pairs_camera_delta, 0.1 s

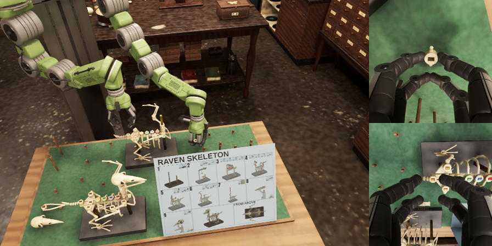R -250 1 1119, 5 76 65, 99 -13 7, 24, tips 19 -20 147, 18 20 146, -18 20 146, -18 -20 146. L 68 89 1269, 8 74 67, 44 -63 64, 14, tips 18 15 146, 18 -14 146, -18 -5 145, -18 5 145. Base. Camera 979, -4 -73 -69

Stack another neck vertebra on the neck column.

R: position x=+0 y=+0 z=+0 grip=+1 index index_x=+0 index_y=+0 index_z=+0 middle middle_x=+0 middle_y=+0 middle_z=+0 ring ring_x=+0 ring_y=+0 ring_z=+0 | L: position x=-11 y=-21 z=-26 rotation rx=+0.2 ry=+3.5 rz=+3.4 grip=-13 thumb thumb_x=+0 thumb_y=-19 thumb_z=-9 index index_x=+0 index_y=+27 index_z=-13 middle middle_x=+0 middle_y=+24 middle_z=-15 ring ring_x=+0 ring_y=-25 ring_z=-15 | base forward=+0 left=+0 turn_left=+0.0
